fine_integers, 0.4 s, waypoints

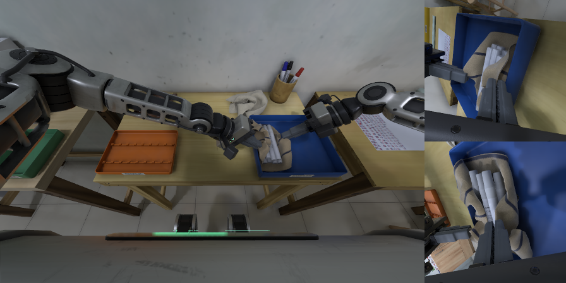R 387 -246 65, 0 69 -72, 0 -72 -69, 2. L 355 -142 61, 0 -82 -57, 0 57 -82, 2. Base. Head 0 56. Camera 111 0 441, 56 0 -83, 0 -100 0
38668,-24585,6475,-23742,55,-40,153,35474,-14191,6069,-85,-27828,14553,181,0,0,0,-13,9798

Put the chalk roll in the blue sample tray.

38682,-24592,6494,-23735,59,-39,307,35323,-14360,6286,-83,-27953,14310,466,-1,1,1,-33,9777
